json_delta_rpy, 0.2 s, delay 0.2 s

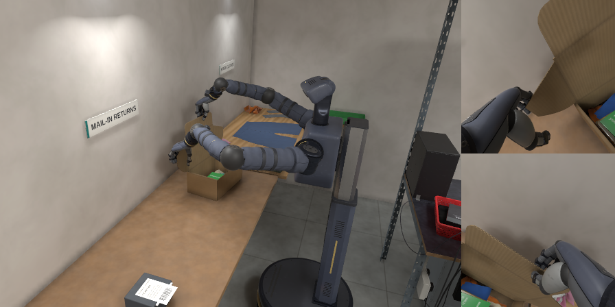R 675 -80 1169, 0 0 -100, 99 -16 0, 1, tips 16 40 122, 21 55 124, 4 58 124, -13 56 122, -27 57 109. L 659 193 1031, 4 -7 -100, -99 15 -5, 50, tips 15 -15 124, 21 -81 126, 4 -80 125, -12 -80 122, -27 -82 109. Base. Camera -47 1505 1742, 30 -86 -41, -94 -34 3

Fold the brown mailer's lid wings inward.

{"right": {"grip": 0.00, "thumb": {"thumb_x": 0.7, "thumb_y": 1.6, "thumb_z": -0.5}, "middle": {"middle_x": 0.0, "middle_y": -1.0, "middle_z": 0.0}}, "left": {"position": {"x": -8.4, "y": -1.0, "z": 0.2}, "grip": 0.51, "index": {"index_x": 0.8, "index_y": 1.3, "index_z": -0.9}}}
